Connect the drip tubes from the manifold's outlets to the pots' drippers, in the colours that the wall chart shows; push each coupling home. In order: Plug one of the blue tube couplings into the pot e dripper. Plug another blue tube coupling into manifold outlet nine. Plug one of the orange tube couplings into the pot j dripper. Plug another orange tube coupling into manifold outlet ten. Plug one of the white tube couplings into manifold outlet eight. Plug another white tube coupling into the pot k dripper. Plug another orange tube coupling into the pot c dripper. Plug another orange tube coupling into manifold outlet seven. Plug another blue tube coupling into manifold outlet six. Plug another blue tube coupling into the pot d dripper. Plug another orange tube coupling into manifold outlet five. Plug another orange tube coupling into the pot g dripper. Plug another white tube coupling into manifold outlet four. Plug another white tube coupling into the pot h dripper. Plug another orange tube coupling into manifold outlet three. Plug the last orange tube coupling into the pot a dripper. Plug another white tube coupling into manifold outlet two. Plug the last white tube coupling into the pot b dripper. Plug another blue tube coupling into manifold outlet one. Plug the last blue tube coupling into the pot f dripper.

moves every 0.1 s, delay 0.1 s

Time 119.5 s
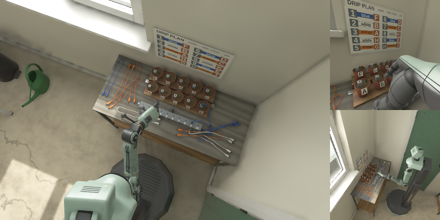C576 R474843346494577564588474539047t519510649i519601650m508552589r486549579e452852220

R461505514497482498500
R461507514497482497500
R461509514496482497500
R461511515496482497500
R461512515496482497500
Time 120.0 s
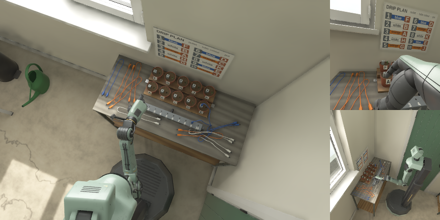C576 R452846353480582554569473567047t519510649i519601650m508552589r486549579e452852225

R460514516496482497500
R460517516495482497500
R461519516495483497500
R463521515496484497500
R466521513496485497500
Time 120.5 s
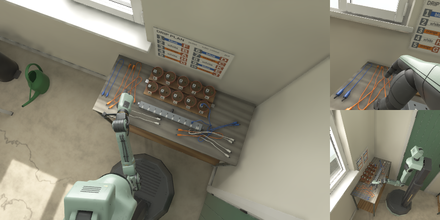C576 R430855361470588538541476588047t519510649i519601650m508552589r486549579e451852235

R471519511496487498500
R478515509497490499500
R485512506498494499500
R493506503500497500500
hold
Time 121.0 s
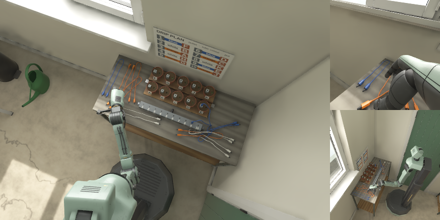C576 R415864366468591526520480596047t519510649i519601650m508552589r486549579e449852243

hold
hold
R497505501
R494510502499500500500
R492514502
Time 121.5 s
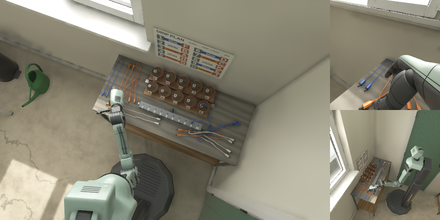C576 R414866366467591526519480596047t519510649i519601650m508552589r486549579e449852243

R491515502
R494513501
R499511500
R501508500
R501506500
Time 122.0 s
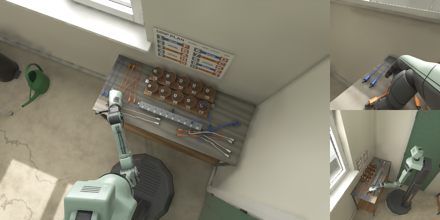C576 R411873367467591525519481596047t519510649i519601650m508552589r486549579e449852243

R501503498
R503502496
R506502494
R508502491t498498500
R510502488
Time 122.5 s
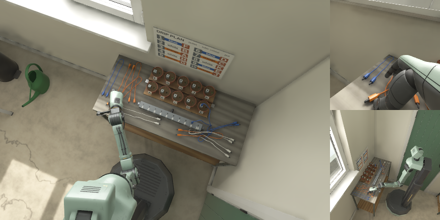C576 R412874365467591525519481596045t521512649i519601650m508552589r486549579e449852241

R511501486t497497500
R510501488t496497500
R508500491t497498499i500499497
R503493497t498503493i500495491
R498484503500499500500t500503495i500498496
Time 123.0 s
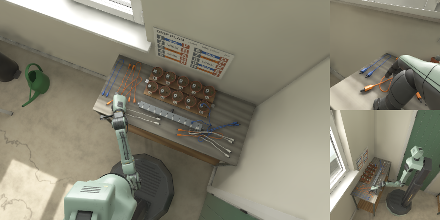C576 R417874359467591525520481596046t520511649i519601649m508552589r486549579e451853234

R492478512501496500500t500498501i500503503
R486475521501492500500
R482477528501489500500t500497504i500502504
R479480532501487500500
R477487534501485500500t501500501
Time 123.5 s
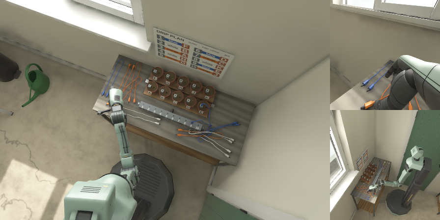C576 R410862369464591522506479598048t519510648i519602650m508552589r486549579e448850252

R477496534500485500500
R480505530500487500500
R483511525500489500500
R487513517499492500500t499501500
R492511510500495500500
